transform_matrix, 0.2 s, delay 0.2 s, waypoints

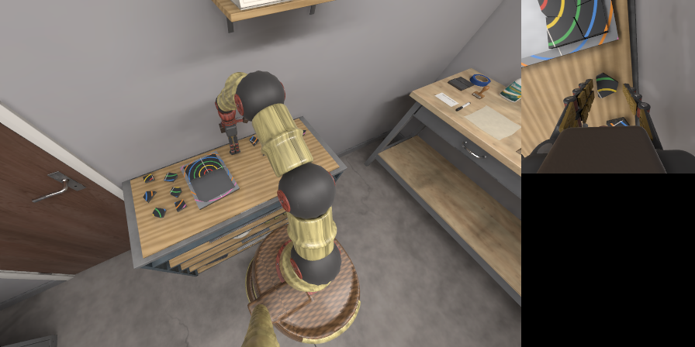R 698 2 59, 0 0 -100, 99 -12 0, 61. Base. Camera 41 162 870, 46 -23 -86, -44 -90 0
matrix: 0.117 0.993 0.004 0.698 0.993 -0.117 0.001 0.002 0.002 0.004 -1.000 0.059; gripper: 0.061
base: 0.000 0.000 0.000

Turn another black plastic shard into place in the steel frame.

matrix: 0.111 0.994 -0.002 0.698 0.994 -0.111 0.001 0.003 0.001 -0.002 -1.000 0.044; gripper: 0.043
